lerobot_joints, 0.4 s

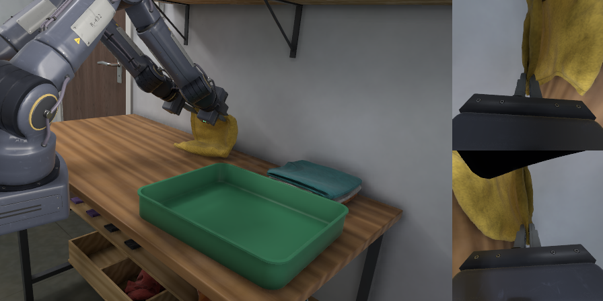R joints -34 58 -38 91 -42 -27 -40, 693 -53 144, 80 34 -49, 50 7 86, 7. L joints -15 52 2 94 -129 38 39, 679 83 142, 86 7 -50, -49 -6 -87, 7. Torso joints 507. Base. Camera -84 -913 392, 65 70 -30, 75 -66 8
{"right_j1.pos": -33.7, "right_j2.pos": 57.5, "right_j3.pos": -38.4, "right_j4.pos": 90.9, "right_j5.pos": -41.6, "right_j6.pos": -26.9, "right_j7.pos": -40.3, "right_grip.pos": 6, "left_j1.pos": -15.1, "left_j2.pos": 51.8, "left_j3.pos": 1.9, "left_j4.pos": 94.0, "left_j5.pos": -129.2, "left_j6.pos": 38.3, "left_j7.pos": 38.7, "left_grip.pos": 6, "t1.pos": 507.0, "forward.pos": 0.0, "left.pos": 0.0, "turn_left.pos": 0.0}

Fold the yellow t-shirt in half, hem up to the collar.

{"right_j1.pos": -39.4, "right_j2.pos": 57.2, "right_j3.pos": -44.2, "right_j4.pos": 103.0, "right_j5.pos": -33.8, "right_j6.pos": -35.7, "right_j7.pos": -45.8, "right_grip.pos": 5, "left_j1.pos": -15.9, "left_j2.pos": 50.4, "left_j3.pos": 3.9, "left_j4.pos": 104.3, "left_j5.pos": -133.8, "left_j6.pos": 46.0, "left_j7.pos": 46.3, "left_grip.pos": 5, "t1.pos": 507.1, "forward.pos": -0.1, "left.pos": 0.0, "turn_left.pos": 0.0}
